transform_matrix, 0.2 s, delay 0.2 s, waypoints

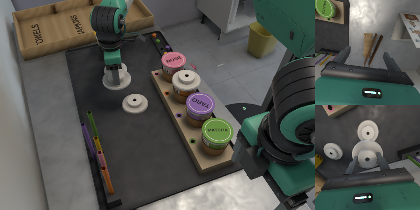R 666 -93 902, 0 0 -100, 20 98 0, 54. L 548 452 1096, 0 -1 -100, 1 100 -1, 99. Camera 764 570 1516, -22 -61 -76, -94 35 -1
right matrix: -0.981 0.195 0.000 0.666 0.195 0.981 0.000 -0.093 0.000 0.000 -1.000 0.902; gripper: 0.054
left matrix: -1.000 0.008 -0.004 0.548 0.008 1.000 -0.005 0.452 0.004 -0.005 -1.000 1.096; gripper: 0.099

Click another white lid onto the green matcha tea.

right matrix: -0.991 0.135 0.003 0.641 0.135 0.991 0.007 -0.043 -0.002 0.007 -1.000 0.912; gripper: 0.053
left matrix: -1.000 0.008 -0.003 0.547 0.008 1.000 -0.005 0.452 0.003 -0.005 -1.000 1.097
